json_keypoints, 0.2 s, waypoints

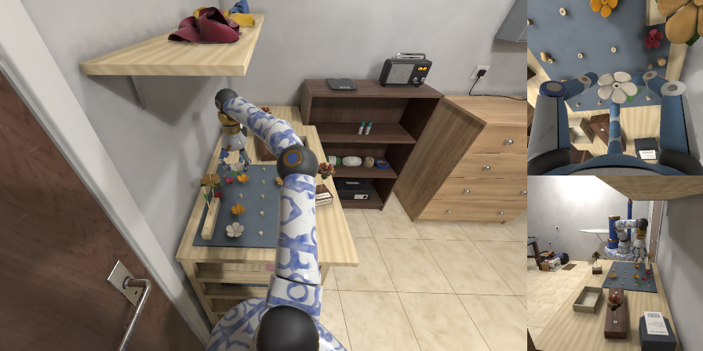R 579 -234 1003, -3 -5 -100, 99 16 -4, 56, tips 0 -36 146, 31 18 147, -31 17 147. Base. Camera 7 98 1504, 60 -48 -65, -62 -78 0
{"arm": {"points": [582.3, -228.1, 1122.3, 541.2, -239.9, 1004.0, 615.8, -227.8, 1001.1], "thumb": [0.0, -36.4, 146.4], "index": [31.0, 17.6, 146.5], "middle": [-30.9, 17.4, 146.5]}, "base": [0.0, 0.0, 0.000]}

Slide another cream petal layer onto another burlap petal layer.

{"arm": {"points": [589.6, -181.6, 1150.2, 549.7, -195.1, 1031.9, 622.1, -179.5, 1028.8], "thumb": [0.0, -35.6, 146.2], "index": [30.3, 17.3, 146.3], "middle": [-30.3, 17.1, 146.4]}, "base": [0.0, -0.1, 0.000]}
